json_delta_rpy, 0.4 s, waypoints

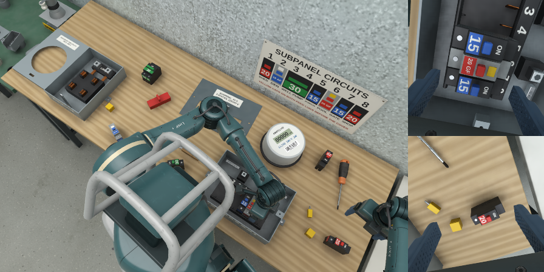R 508 -354 1000, 0 0 -100, 7 -100 0, 92. L 321 -102 914, 0 0 -100, 96 28 0, 87. Base. Camera 26 -137 1977, 28 31 -91, 76 -65 1

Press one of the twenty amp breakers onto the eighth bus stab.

{"right": {"position": {"x": -41.1, "y": -15.8, "z": -60.3}, "rotation": {"roll": 0.0, "pitch": -0.1, "yaw": 12.9}}, "left": {"position": {"x": 13.7, "y": 68.7, "z": 38.8}, "rotation": {"roll": 0.4, "pitch": -0.1, "yaw": 24.4}}, "base": {"forward": 0.2, "left": 0.2, "turn_left": 0.0}}
